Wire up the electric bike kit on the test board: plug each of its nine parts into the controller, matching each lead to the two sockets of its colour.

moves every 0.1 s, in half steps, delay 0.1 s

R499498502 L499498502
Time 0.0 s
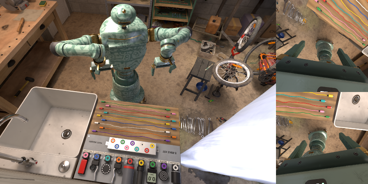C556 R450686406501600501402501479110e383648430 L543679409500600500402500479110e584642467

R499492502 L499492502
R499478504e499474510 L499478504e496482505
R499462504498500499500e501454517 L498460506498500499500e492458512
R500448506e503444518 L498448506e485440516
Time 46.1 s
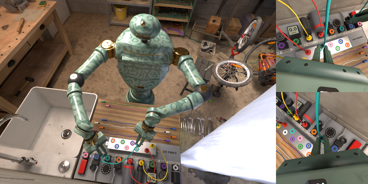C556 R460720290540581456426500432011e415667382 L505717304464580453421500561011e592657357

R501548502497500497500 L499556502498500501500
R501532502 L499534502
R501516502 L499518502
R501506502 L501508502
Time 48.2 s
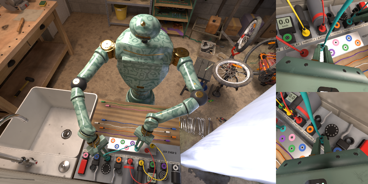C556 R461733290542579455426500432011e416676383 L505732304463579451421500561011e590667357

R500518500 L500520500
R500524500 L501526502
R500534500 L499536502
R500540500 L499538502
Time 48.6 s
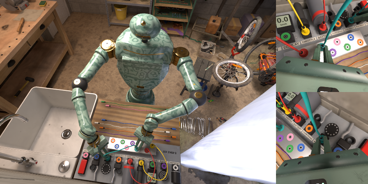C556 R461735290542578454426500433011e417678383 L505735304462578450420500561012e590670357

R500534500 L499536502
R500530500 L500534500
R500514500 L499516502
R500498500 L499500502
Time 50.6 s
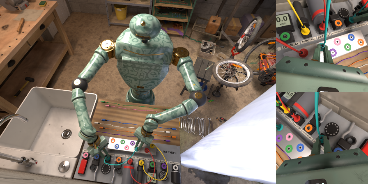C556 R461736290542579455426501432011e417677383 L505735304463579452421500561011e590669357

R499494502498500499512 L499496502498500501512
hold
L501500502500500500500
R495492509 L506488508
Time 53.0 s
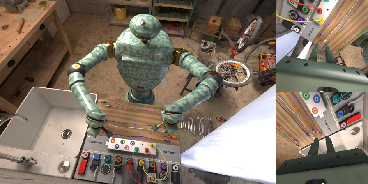C556 R450703321483598507460499408023e423646380 L545690319509600502475500597023e597637363

R492534535511488526500 L540556512505516468500
R494534534511488526500 L538556511505516468500
R494536534510488528500 L534556510506516466500
R493538531508488528500 L534556510504516466500
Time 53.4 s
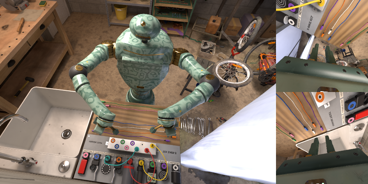C556 R448712329462592512469500405023e425646379 L554703322534594504488500599023e595641361

R493538529508490528500 L534556510501514467500
R493536529508490529500 L533552510501514467500
R496538528506488529500 L533552510501514467500
R497540524507488527500 L528554511500514466500
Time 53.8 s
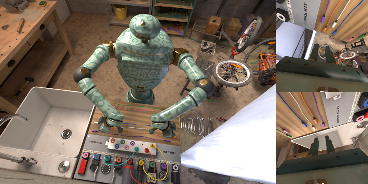C556 R447722336440579513478500402023e432650376 L562717324559580500501500600023e588647358

R496542520506490529500 L524556509497514468500
R497548516505490526500 L521560506498514470500
R498554512503490524500 L515570505498512472500
R500554508503494518500 L509568505497508480500
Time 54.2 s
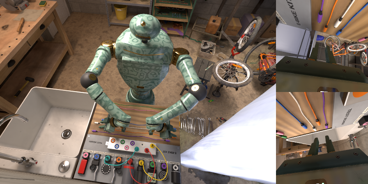C556 R446731339426566511485500401023e439654373 L567729325575566493510500600023e583653356

R501546502e509552497 L503554503
R502532501e496542501 L499536502
R499518502e496522501 L499520502
R499508502 L500510500
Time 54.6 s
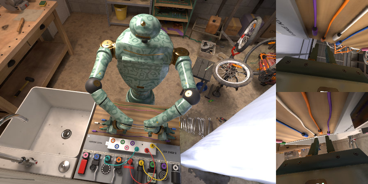C556 R446740340422562511487500401023e443665372 L567740325578562490512500599023e578664355

hold
hold
hold
R493510504 L506508502500502500500
R486520504 L512518502
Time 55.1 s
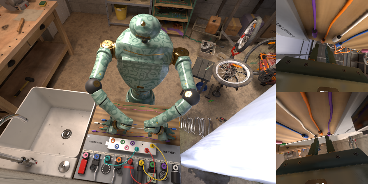C556 R446741340422562511487500401023e442666372 L567741325578562490512500599023e578664355

R489520503 L510520501
R493516502 L506518500
R497512503 L504512501
R499508502 L502506501
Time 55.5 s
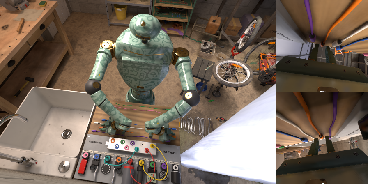C556 R444746340422562511487500401023e441669373 L570745325578562490513500599023e579668355

R500504500 L499504502
hold
hold
R500498500498500501477 L500498500501500498477
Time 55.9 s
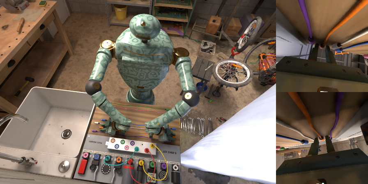C556 R444746340422562511487500401023e441670373 L570746325578562490513500599023e579668356

hold
L500498500500500500500
hold
R501496502 L499496502
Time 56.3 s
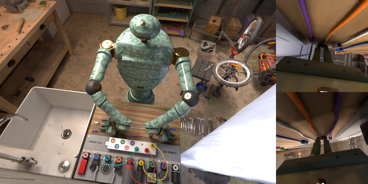C556 R444746340422561510487499401011e441670373 L570746325578561490513500599011e579668356

R502480501501500498500 L498476501499498504500
R502460501500502494500 L496454501500496508500
R502444501498508485500 L490434499503492518500
R502438499497514480500 L487426496503488526500
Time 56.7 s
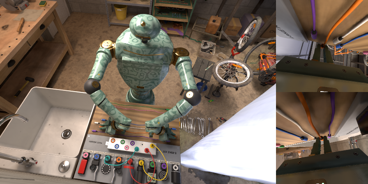C556 R444742340423563510486499401011e440666373 L569741325576564491512500599011e581664355

R504442495497516476500 L483426493501486532500
R502450494495516475500 L483434493501484532500
R499456496493518475500 L481438492501482532500
R496458493493520475500 L478440489499482531500
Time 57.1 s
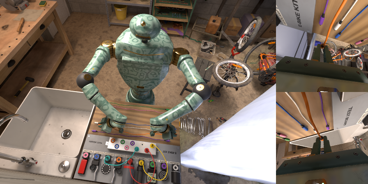C556 R444728339439577516474499403011e429654376 L565724323558581500500500600011e591650358

R493462489492520477500 L474442484497480530500
R491464489492522479500 L471444479497478530500
R489466488491522481500 L468448476496476528500
R488468486491522483500 L464448475494474525500
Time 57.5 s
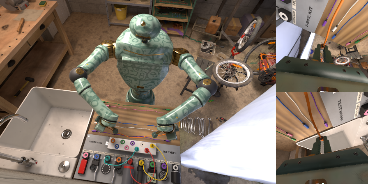C556 R443721336454587519460500408011e424650379 L560712320540592506486500599011e594646360

R486468485491522483500 L461448472493474525500
R486470485491522483500 L459450471491474524500
R484470483489524482500 L457452468491472522500
R484470483488524484500 L456452466491472522500
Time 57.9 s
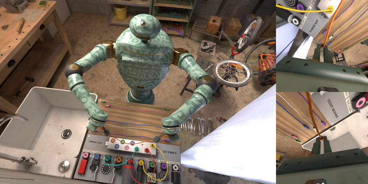C556 R440714333470593520445500416011e418648382 L551701313520598507466500594011e592642360

R482472482488524486500 L452454465487472521500
R484472483486524485500 L450454466486472519500
R488472484486522485500 L446454465486472519500
R491472483484522485500 L441454466485474521500
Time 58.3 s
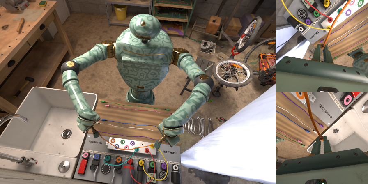C556 R436707329485598514430500428011e413646386 L540691305503600502446500584011e585639360

R496472480482522484500 L435456466481476521500
R504474480479518485500 L426460468479478521500
R514476481477514485500 L411468471479484523500
R524478482478510483500 L398480478477494522500
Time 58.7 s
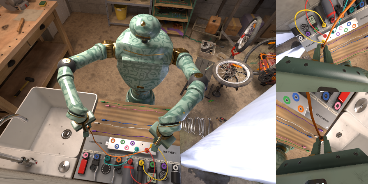C556 R435701324498600502420500441011e408645390 L525681298488599489431500572011e577637360

R537482482476504482500 L391490486477500520500
R549486483474500482500 L388496490477504520500e458504502
R560492487474494482500 L388500492477506522500e456506499
R566496490476488482500 L394510491479506521500
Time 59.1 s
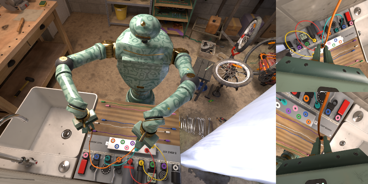C556 R443697320511598483417500444011e403646393 L502678294473592473429500571011e567638360

R569502491478486483500 L413542491482506518500
R569514491478486483500 L436576491485504514500
R566530490479488481500 L461594492489504509500
R557546492479488481500 L477604493492502506500
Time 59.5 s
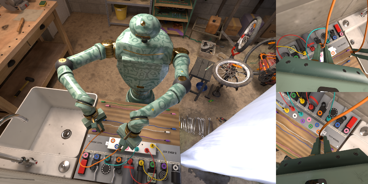C556 R458698317525591468422500437011e402651394 L482687292460584463431500573011e560645359

R537564496482492484500 L485606494494502505500e498552493
R517580499486496485500 L491608495497502503500e495552496
R506584502489498488500 L495604496497500503500
R501580502492500493500 L495594496497500503500
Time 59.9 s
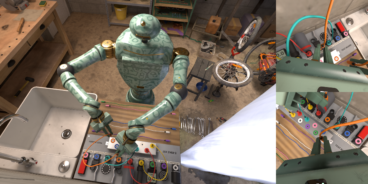C556 R466712316538582458426500432011e399662395 L478710290456580460432500574011e559657357

R499566502495500496500 L496576499
R499546502497500497500 L498554499498500501500
R499528502 L500534500
R499516502 L502518501
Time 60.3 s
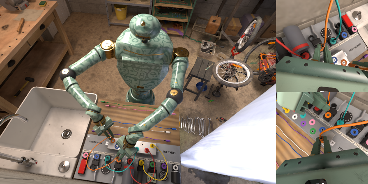C556 R466727316542579455426500432011e398672396 L477727289455579459432500574011e557668358

hold
hold
L499498502
hold
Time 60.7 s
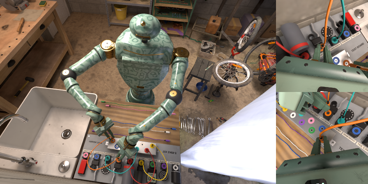C556 R466729316542579454426500432011e398673396 L477730289454579458432500574011e556669358

hold
hold
R502500501
R502506501 L502504501
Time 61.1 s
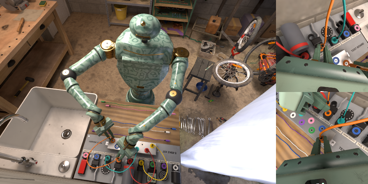C556 R466729316542579454426500432011e398673396 L477730289455579458432500574011e556669358

R502510499 L502512501
R501510498 L499512502
R500508500 L499508502
R499508502 L501508502
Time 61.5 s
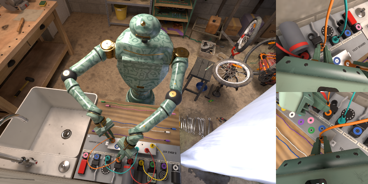C556 R467731315542579455426500432011e399674396 L477732289455579458432500574011e556671358

R501512502 L501512502
R501518502 L500520500
R499526502 L500526500
R499536502 L501532502
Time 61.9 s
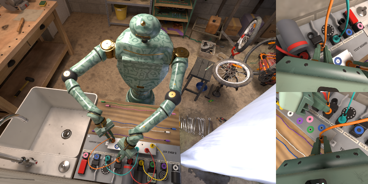C556 R467733315542578454426500433011e399675396 L477734289454578458432500574011e555673358

R502538501 L502538501
R501534502 L501536502
R501532502 L501532502
R501516502 L501516502
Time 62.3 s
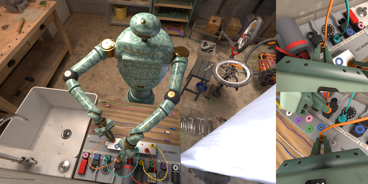C556 R467735315542577452426499433011e399677397 L477736289453576456432500573011e555674359

R501498502e502484494 L501498502e497486497
R501494502 L501494502e494486498
L501494502
hold
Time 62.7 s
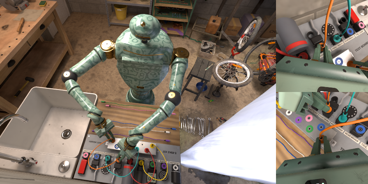C556 R467735315542579455426500432011e399675396 L477736289454579459432499574011e555673358

hold
hold
hold
hold
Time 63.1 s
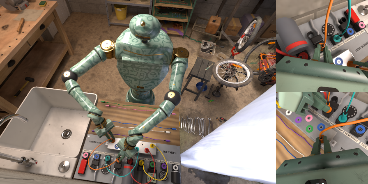C556 R467735315542579455426500433011e399675396 L477736289455579458432500574011e555673359

hold
hold
R501494502500500500512 L501494502500500500512
hold
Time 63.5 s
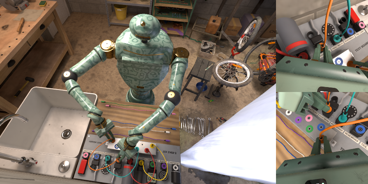C556 R467735315541579455426500433011e400675396 L477736289455579459432500574011e555673359

hold
hold
R498500501 L502500501
R493484510 L510480509
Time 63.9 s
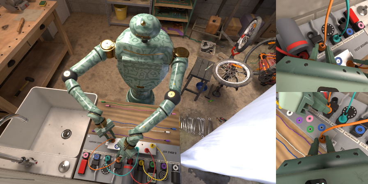C556 R467734315542579455426500433023e399675396 L477735289455579458432500574023e555672359

R486464519 L520456518
R480444525503500503500 L526430526
R480432525508498509500 L527414527501502498500
R486432519515494513500 L523404520504508495500e538434499
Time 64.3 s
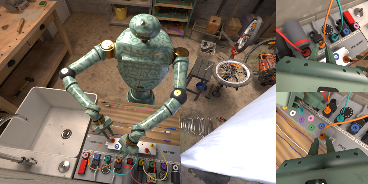C556 R463725319540580456426500433023e395668399 L482724293455579458432500574023e566660356

R490436512518490518500 L519398512509516492500e522444504
R494442507519486520500 L518394510511520491500
R496446505519482520500 L517394511510522486500
R497448510519482520500 L525398516511522484500
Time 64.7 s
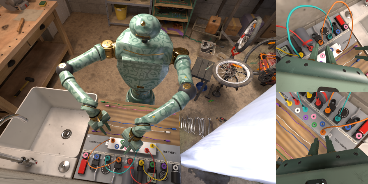C556 R461713322533589468431500428023e398660396 L486704295455583466440500580023e569651357

R494450513518484522500 L535400523513520483500
R492454519516486522500 L557418534513520479500
R491456524516486524500 L575436543513520477500
R486470533516486524500 L588458549514520475500e544458513
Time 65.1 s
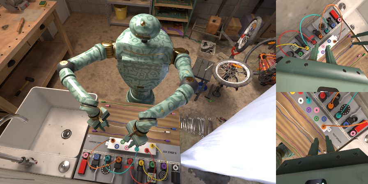C556 R460701325520597486442500418023e406648391 L497682301464592481455501589023e572639359

R484484541516486524500 L597480554514520473500
R481500542513486525500 L598492556513520470500
R482510540513486525500 L600500555512520466500
R484520539515488525500 L597506554512518466500
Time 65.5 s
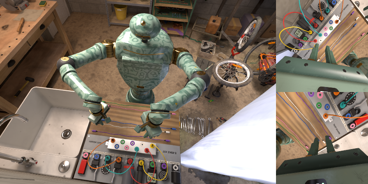C556 R457698333505600497450500413023e408643391 L515678311480598492466501594023e582634361

R485526535513488527500 L593514553512516466500
R488532534513488527500 L590526550510516466500
R489532530513488527500 L582536546510516466500
R488534528511488526500 L575548541508516465500
